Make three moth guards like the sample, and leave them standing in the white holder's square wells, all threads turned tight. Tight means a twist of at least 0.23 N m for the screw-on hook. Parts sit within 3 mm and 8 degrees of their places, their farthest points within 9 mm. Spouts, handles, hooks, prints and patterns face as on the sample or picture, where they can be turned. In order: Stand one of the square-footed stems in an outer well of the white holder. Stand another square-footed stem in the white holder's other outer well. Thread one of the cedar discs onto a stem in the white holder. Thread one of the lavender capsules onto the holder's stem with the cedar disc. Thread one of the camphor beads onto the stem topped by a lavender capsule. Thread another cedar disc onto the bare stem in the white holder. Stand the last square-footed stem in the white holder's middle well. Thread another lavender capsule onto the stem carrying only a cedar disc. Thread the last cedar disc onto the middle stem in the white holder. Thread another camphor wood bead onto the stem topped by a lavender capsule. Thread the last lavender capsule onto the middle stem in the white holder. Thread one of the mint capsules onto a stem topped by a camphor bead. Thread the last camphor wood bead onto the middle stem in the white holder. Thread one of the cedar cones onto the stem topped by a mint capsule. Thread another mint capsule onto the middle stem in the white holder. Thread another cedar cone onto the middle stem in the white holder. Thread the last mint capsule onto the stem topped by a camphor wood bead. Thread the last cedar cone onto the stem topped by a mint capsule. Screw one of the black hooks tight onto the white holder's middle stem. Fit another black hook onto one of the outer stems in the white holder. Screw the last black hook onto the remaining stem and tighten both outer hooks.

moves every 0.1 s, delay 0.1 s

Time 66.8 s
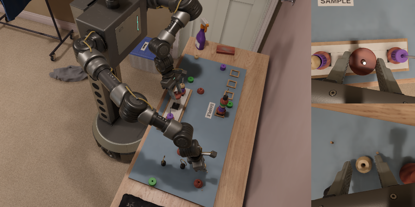C553 R557796374542591504507501400042e476715403 L527771460534591475441500420047e537675515

R500503500 L500538501e506537493
L500529501e506532496
R500501501 L500518501e503518498
R500501500500501500483 L500507500500500500514
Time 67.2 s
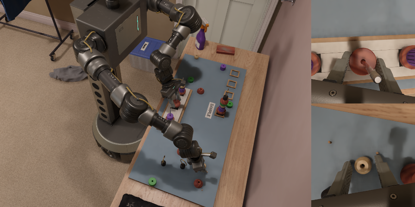C553 R557798374542590504507501400042e476716403 L527789460534591475441500420047e539691511

hold
R499501500
hold
R500501501500500501493 L500499501
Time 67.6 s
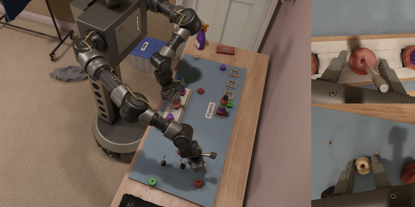C553 R557798374543590503506501400029e476716403 L527790460534591475441500420061e539692511

hold
hold
R500501501500499500500
hold
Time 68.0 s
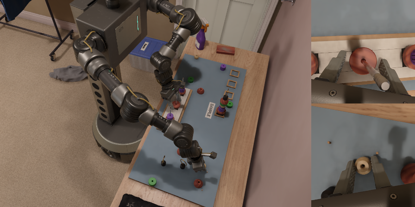C553 R557798374542591503506500400029e477716404 L527789460534591475441500420061e539691511

hold
R499496501500500500500 L496496504
R499491502 L491491509
R498480503 L485484519
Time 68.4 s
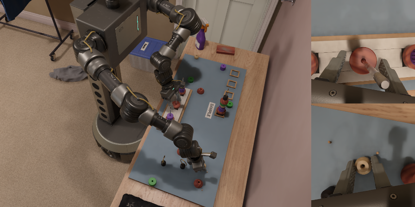C553 R557797374542591503507500400029e475715402 L526788461534591475441500420061e539690512

R495472507 L481479529
R490466514 L485477540e501475508
R486465520 L493479548e500464512
R483468524 L504484551e506467517
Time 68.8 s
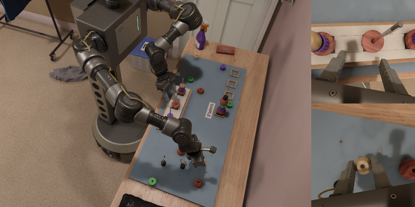C553 R555788377542591503507500400029e470708398 L520781471534591475441500420061e539683513

R481470527 L515489551e517478523
R480474529 L526495547e527490528
R480476530 L534500544e532496533
R479477531 L538503541e538502540
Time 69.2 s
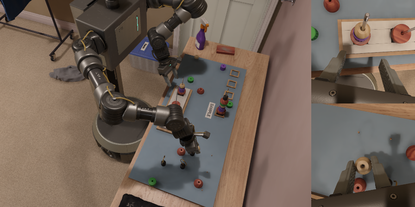C553 R546773389543590503507500400029e455699390 L528776494534591475440500420061e549673526

R478479531 L540505537500500500483e540507546
R477480533 L543506533
R477482534 L545507531
R477484534 L547508529
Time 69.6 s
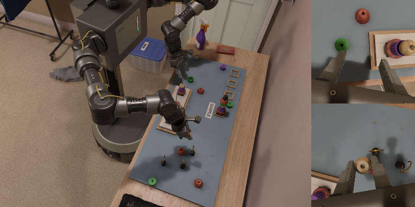C553 R537765403543590503507500400029e447694388 L545778509534591475440500420048e566677549

R477485534 L547509527
R476486535 L548509525
R476487534 L548509524e516516565
R476489534 L548509522
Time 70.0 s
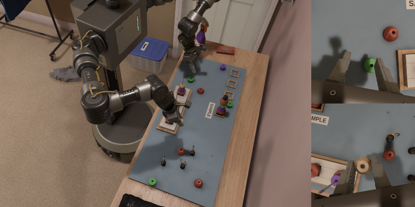C553 R528759415543590503507500400029e444692387 L562781519534591475441500420044e575683571

R476491534 L548508521500500500500
R479494531e502488503 L549508521
R482496527 L550508521
R486498521 L548508520
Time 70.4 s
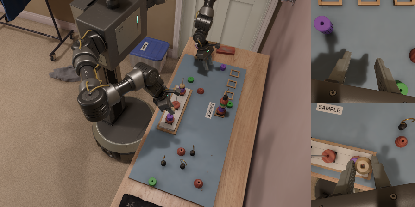C553 R518755429543590503507500400029e443687388 L583785528534591475441500419044e578690595

R490500515 L544507518
R494501508 L536505514e497504519
R496502504 L527504511
R498501502 L516502507
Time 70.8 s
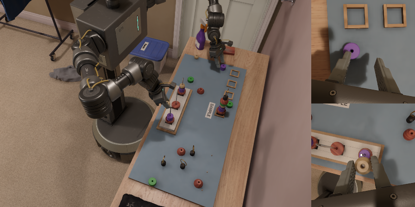C553 R514755436542591503507500400029e445685389 L603789536534591475441500420044e577694608

L509501504
hold
hold
hold
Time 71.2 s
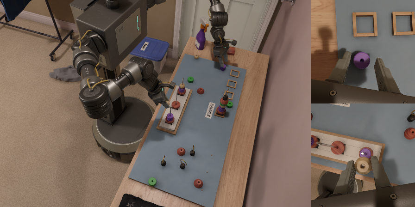C553 R513755436542591503507500400029e445685389 L607789538534591475441500420044e577695609

L500500500
R501500500
R504501500
R507501501 L500501500
R511502501 L500502500
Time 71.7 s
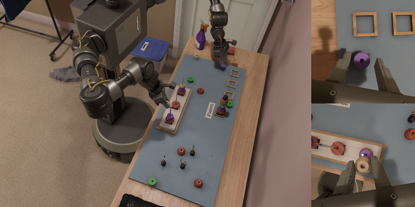C553 R515755436542591503507500400029e446685389 L606789538534591475441500420044e577695609

R512503501 L500504500
R509504500 L500505500
R505504500 L500505500
R502504500 L500505500
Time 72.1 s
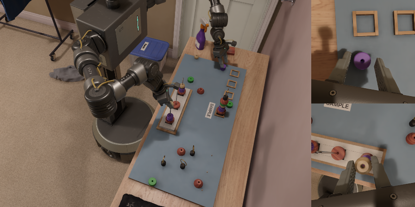C553 R519757436542591503507500400029e449687390 L607791538534591475441500420044e577696608

R500505500 L499507500e501509500
R500505500 L500508500e501512501
R500506500 L500508500e500511503
R500510500 L500506500
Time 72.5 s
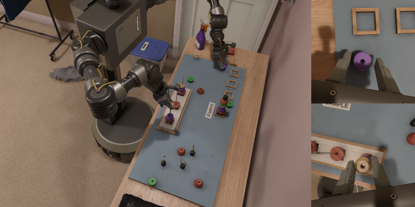C553 R519759436542591503507500400029e450688390 L607794538534591475441500420044e577700609

R500516501 L500505500
R500528500 L500504500
R500538500 L500504500
R499537500e502524498 L500503500
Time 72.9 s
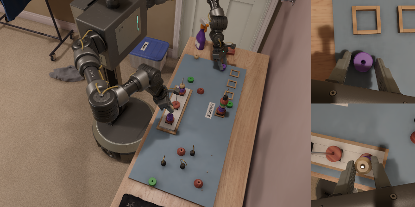C553 R519770437542591503507500400029e451696389 L606796538534591475441500420044e578702609

R499529500
R500516500 L500500500
R500507500500500500515 L500500500500500500485
R500501500 L500501500
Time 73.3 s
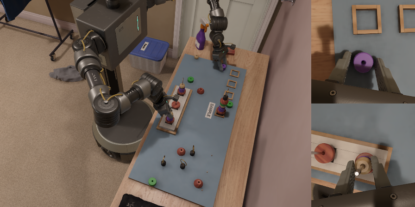C553 R519778436542591503507500400029e452701389 L607797538534591475441500420044e578702609

hold
L500501500
hold
R500499500
R500499500 L500501500500500500495
hold
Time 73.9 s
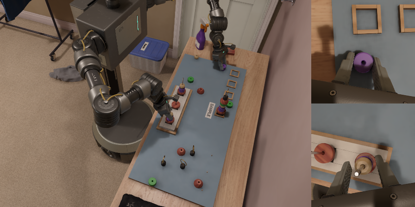C553 R519778436542591503507500400044e452701389 L607797538534591475441500420032e578702608

hold
R496498500 L498495497
R492495498 L495490491
R486491492 L489483479
R481489484 L481479469
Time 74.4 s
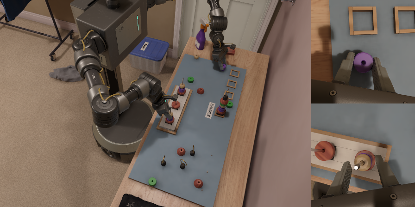C553 R517777436542591503507500400044e450701388 L605794535534591475441500419032e578701607

R477491475500501500500 L475476461
R477494467500503500500 L471476459e502482459
R481498461500504500500 L469476460e500480456
R484501460500505500500 L468476461e497479455
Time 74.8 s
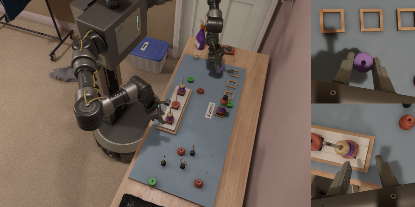C553 R508773425542591502504500400044e436699384 L595785519534591475441500420032e579695594

R487504460500505500500 L467477463e494479455
R489506459500506500503 L466478464
R492507457500506500500 L465477464
R493509458500506500500 L464478466
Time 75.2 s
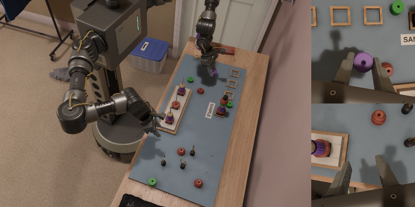C553 R503775407542591499496501400046e421702382 L581775504534591475441500420032e577686575

R494510459500507500500e483504500 L463478466
R494511459499507500500e487503500 L461479467
R495511459499507500500e490503500 L460480468e473473455
R495512459500507500500 L460481469e468471457
